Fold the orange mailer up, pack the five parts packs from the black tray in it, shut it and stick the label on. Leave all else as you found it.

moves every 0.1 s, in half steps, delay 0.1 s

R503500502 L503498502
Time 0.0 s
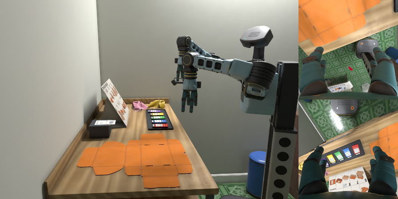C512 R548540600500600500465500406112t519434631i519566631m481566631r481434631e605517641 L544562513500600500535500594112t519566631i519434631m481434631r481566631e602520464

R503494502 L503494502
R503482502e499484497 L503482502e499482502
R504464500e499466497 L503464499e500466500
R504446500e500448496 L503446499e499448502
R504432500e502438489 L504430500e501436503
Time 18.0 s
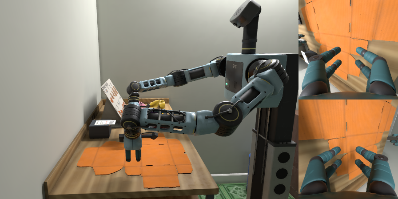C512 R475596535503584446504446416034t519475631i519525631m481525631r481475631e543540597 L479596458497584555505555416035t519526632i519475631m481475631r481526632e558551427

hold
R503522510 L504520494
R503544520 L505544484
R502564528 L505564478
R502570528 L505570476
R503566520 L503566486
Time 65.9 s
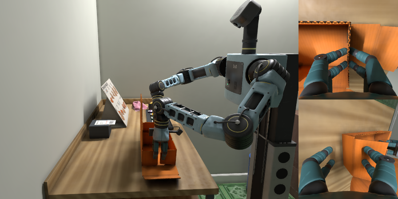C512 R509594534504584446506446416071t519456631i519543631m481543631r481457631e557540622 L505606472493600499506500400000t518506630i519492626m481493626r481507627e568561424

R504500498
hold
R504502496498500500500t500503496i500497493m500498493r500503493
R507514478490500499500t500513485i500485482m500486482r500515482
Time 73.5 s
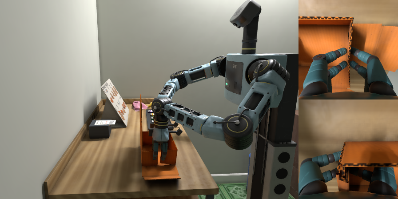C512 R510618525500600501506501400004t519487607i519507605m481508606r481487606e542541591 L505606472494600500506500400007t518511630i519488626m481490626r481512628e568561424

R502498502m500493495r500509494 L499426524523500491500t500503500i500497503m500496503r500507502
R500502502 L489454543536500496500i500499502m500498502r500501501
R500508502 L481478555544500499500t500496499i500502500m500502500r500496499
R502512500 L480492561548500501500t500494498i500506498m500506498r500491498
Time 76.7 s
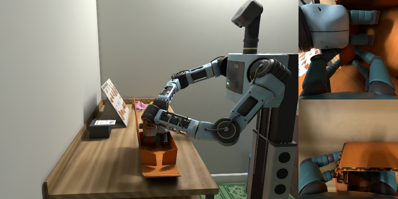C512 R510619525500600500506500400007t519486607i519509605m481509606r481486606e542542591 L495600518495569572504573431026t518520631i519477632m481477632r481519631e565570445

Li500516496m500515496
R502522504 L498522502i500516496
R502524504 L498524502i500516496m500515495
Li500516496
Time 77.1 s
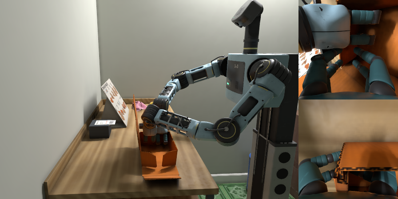C512 R510619525500600500506500400009t519485607i519510606m481510606r481485606e542542590 L495600518495569573504573432025t518520631i519478631m481479632r481519631e565570445

Rr500501500 L500526502i500517496m500516495
hold
Rt500501499
Li500518495
Rr500502499 Lm500517495
hold
Li500519495
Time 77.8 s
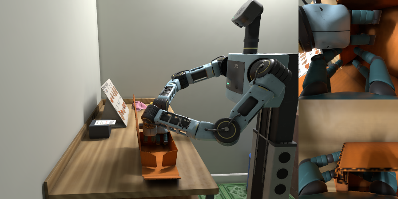C512 R510619525500600501506500400008t519485606i519510606m481510606r481485606e542542590 L495600518495568573504573432025t518520631i519479631m481479631r481519631e565570445

Lm500517494
Lm500518494
R502522504 L500510498
R502518504 L500484494i500519494
R502514504t500501500 L501462476i500519494
R502512504 L503448444
L505440420i500496501m500495501
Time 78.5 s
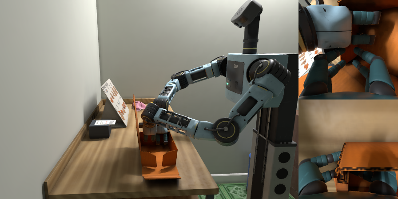C512 R510619525500600501506501400008t519485606i519510606m481510606r481485606e542542590 L495599517496570571504572430013t518520631i519491629m481491628r481519631e565569444

R502512502 L508444403i500487504m500487504
L509456413i500485504m500486504
L506472441i500490503m500491503
hold
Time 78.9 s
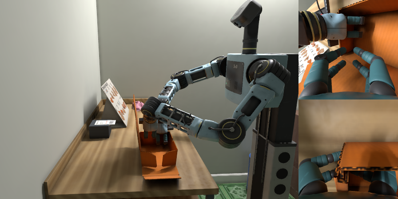C512 R510619525500600501506501400008t519485607i519510606m481510606r481485606e542542591 L495590504495571571504571430018t518520631i519486630m481485630r481519631e567567436

hold
L500500498
Li500499500
hold
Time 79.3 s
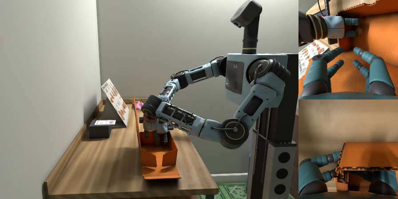C512 R510619525500600501506501400008t519485607i519510606m481510606r481485606e542542591 L496588500495571571504571429022t518520631i519481631m481481631r481519631e567567434

Lt500502501i500497501m500497501r500503502
Lt500513503i500486503m500486503r500514504
Rt500501499 Lt500526504i500470504m500472504r500530504
Lt500537501i500464501m500460500r500536501
Lt500534497i500465497r500535497
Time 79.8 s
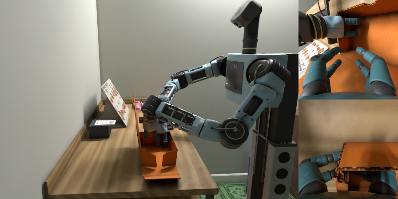C512 R510619525500600501506501400008t519485607i519510606m481510606r481485606e542542591 L495588500495571571504571429046t518531634i519470634m481470634r481530634e567567434

Lm500476496r500524496
Lt500511497
Li500494498
Lr500502499
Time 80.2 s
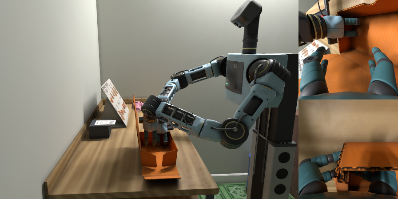C512 R510619525500600501506501400008t519485607i519510606m481510606r481485606e542542591 L495588500495571571504571429112t518565631i519437632m481437632r481564632e567567434

R502512502t500493500i500510501m500510501r500494500 L509492477496500498500t500488500i500511500m500511500r500489500
Rt500491501i500511502m500511502r500491501 L522480439486500499500m500511500r500488500
Rt500490502i500510503m500510503r500490502 L536466398478500497500t500489500i500511500m500511500
R502512502t500497501i500506502r500496502 L544458375474500498500t500498501i500505501m500504501r500496501
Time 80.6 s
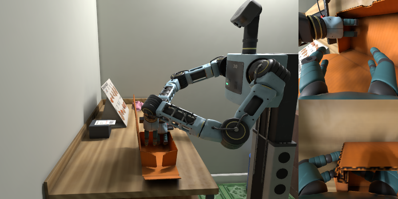C512 R510619525500600500506500400020t519480607i519516607m481516607r481482606e542542591 L496587497496572569504569428099t518557632i519442632m481442632r481558632e568566432

R502512500t500501501r500499502 L548460363474500498500t500488501i500519501m500519501r500481501
Rt500502501m500502501 L543466357476502497500t500497500i500504500m500503500r500496500
R502514500i500501501r500501501 L535478352480502497500t500488500i500516500m500516500r500483500
R502518502 L527492348t500505499i500492498m500492498r500508498
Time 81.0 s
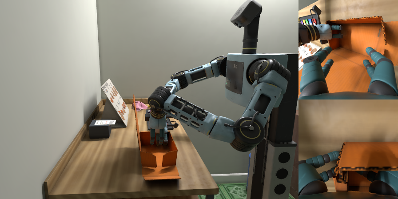C512 R510619524500600500506500400028t519478609i519521608m481521609r481477608e542542591 L503581477495581559505559419076t518548632i519455633m481455633r481545633e573562420

R502522502 L519506347
R502526502 L514516345
R502528502 L510542363496500498500r500505499
L508580397490500499500
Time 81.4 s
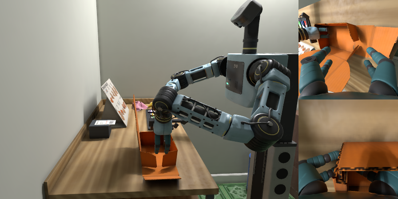C512 R510619524500600500506500400027t519478609i519521609m481521609r481478609e542542590 L506581454496584555505555417086t518552632i519450631m481449632r481551632e580557411

R502528504 L504592436488500499500
Ri500502501m500502501 L502570466i500499500
L499538486
R502530504
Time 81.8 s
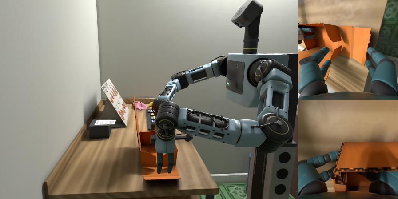C512 R510619524500600499506499400027t519478609i519521608m481521608r481478609e542542590 L507592440497586551505551414089t518552631i519448631m481447631r481553631e584556408

hold
Ri500502502
Ri500503502m500503502
hold
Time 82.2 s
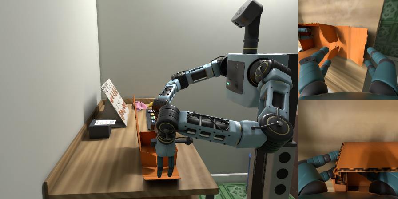C512 R510619524500600499506499400027t519478609i519521608m481521608r481478609e542542590 L508594439497586550505550414089t518552631i519447631m481447631r481553631e585557408

hold
hold
hold
Ri500504503 L496500502
Rm500504502 L494500502
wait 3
Ri500505503m500504503
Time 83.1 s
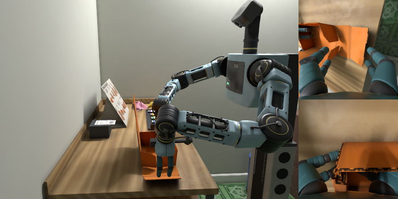C512 R510619524500600499506499400027t519478609i519521608m481522609r481478609e542542590 L507594440497586550505550414089t518552631i519447631m481447631r481553631e584557408

hold
L498506500
R502528504i500505504 L498526500
R502526504 L500550500
L498564508504500500500
Ri500505504 L497566520506500500500
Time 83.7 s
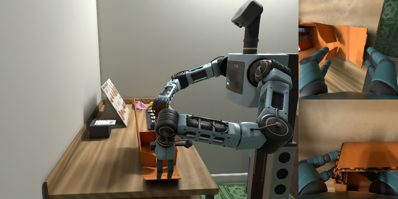C512 R510619524500600499506499400027t519478609i519522609m481522609r481478609e542542590 L507598439497586550505550414089t518552631i519447631m481447631r481553631e584557409

L496552538500498500500
L495536554492500500500
L494522563484500499500
Ri500506504 L494512564482500499500
